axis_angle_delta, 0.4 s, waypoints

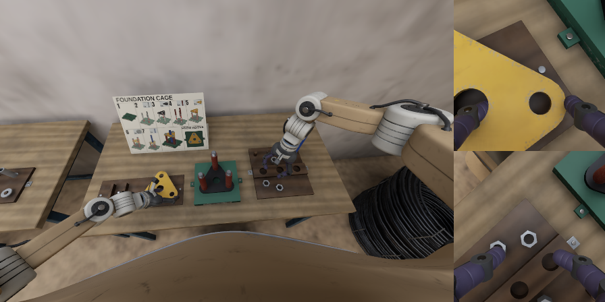R 371 -220 149, -16 17 -97, 70 71 1, 46, tips 0 -32 146, 0 31 147. L 357 233 22, 40 -35 -85, -50 -86 12, 64, tips 0 42 146, 0 -39 147. Base. Head -5 57. Camera 85 -5 774, 54 -5 -84, -9 -100 0

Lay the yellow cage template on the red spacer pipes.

right position: 0.1 0.1 -2.5; rotation: -0.13 -0.23 0.96 37.7; gripper: 4.7; index: 0.0 0.0 0.0
left position: 0.0 0.0 0.1; rotation: 0.72 -0.57 -0.40 0.5; gripper: 5.0; thumb: 0.0 -1.5 -0.2; index: 0.0 2.0 -0.3
base: 0.0 0.0 0.0
head: 0.0 -0.1
